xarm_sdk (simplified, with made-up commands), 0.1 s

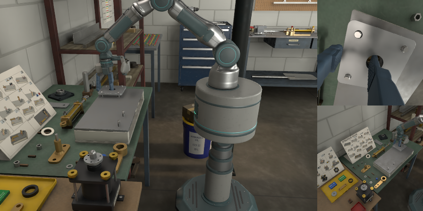R 645 13 916, -7 -1 -100, -100 -4 7, 57. Base. Camera 224 1362 1441, 10 -91 -41, -99 -11 0
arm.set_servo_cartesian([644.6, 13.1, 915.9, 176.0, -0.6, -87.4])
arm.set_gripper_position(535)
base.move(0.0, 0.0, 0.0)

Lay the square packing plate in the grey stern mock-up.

arm.set_servo_cartesian([643.7, 12.7, 916.9, 175.6, -0.6, -87.3])
arm.set_gripper_position(447)
base.move(-0.1, 0.0, 0.0)
